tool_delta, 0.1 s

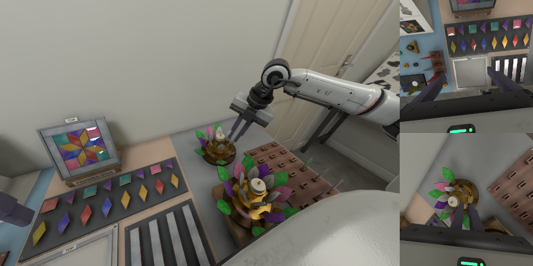R 136 360 390, -22 97 13, 82 26 -50, 15. L -366 260 47, 0 100 0, 90 0 45, 128. Base. Camera 479, 0 66 75, 100 0 0

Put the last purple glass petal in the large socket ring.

R498521478499497488505 L500500500 B500500500
